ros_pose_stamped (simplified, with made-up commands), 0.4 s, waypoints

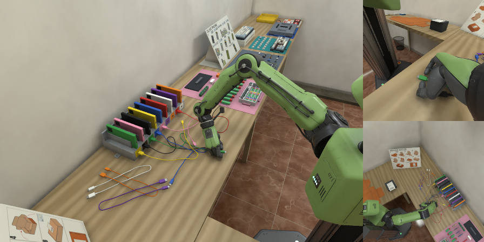R 371 -318 -4, -45 3 -89, 6 100 0, 13, tips 18 27 106, 17 67 107, 7 43 74, -10 41 66. Base. Camera 486 433 789, 7 -77 -63, -100 -7 -2
pose: {position: {x: 0.3710, y: -0.3178, z: -0.0043}, orientation: {x: -0.029, y: -0.973, z: -0.009, w: 0.230}}
gripper: {position: 0.0126}
thumb: {thumb_x: 0.0184, thumb_y: 0.0272, thumb_z: 0.1057}
index: {index_x: 0.0174, index_y: 0.0665, index_z: 0.1070}
middle: {middle_x: 0.0066, middle_y: 0.0432, middle_z: 0.0738}
ring: {ring_x: -0.0098, ring_y: 0.0406, ring_z: 0.0661}
base: {forward: 0.0000, left: 0.0000, turn_left: 0.000}

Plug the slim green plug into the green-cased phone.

pose: {position: {x: 0.3704, y: -0.3184, z: -0.0076}, orientation: {x: -0.029, y: -0.973, z: -0.009, w: 0.231}}
gripper: {position: 0.0000}
thumb: {thumb_x: 0.0175, thumb_y: 0.0364, thumb_z: 0.1031}
index: {index_x: 0.0185, index_y: 0.0582, index_z: 0.1043}
middle: {middle_x: 0.0066, middle_y: 0.0432, middle_z: 0.0728}
ring: {ring_x: -0.0098, ring_y: 0.0406, ring_z: 0.0651}
base: {forward: 0.0001, left: 0.0000, turn_left: 0.000}
